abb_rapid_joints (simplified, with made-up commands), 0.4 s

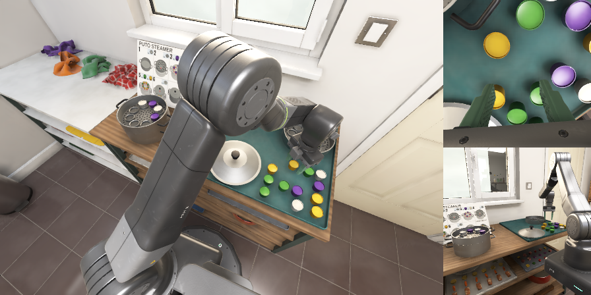R joints 119 49 68 1 63 17, -281 -484 879, 1 0 -100, -69 72 -1, 54. Torso joints 414. Base. Camera -146 -71 1446, 21 -55 -81, -93 -36 0
MoveAbsJ [119.0,49.0,68.5,0.5,62.9,16.9], v10, fine, tool0;
g_MoveTo 53.9;
Set_torso [414.1];
Set_base [0.0,0.0,0.0];

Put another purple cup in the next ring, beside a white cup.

MoveAbsJ [126.8,56.2,57.7,0.2,66.1,8.9], v300, fine, tool0;
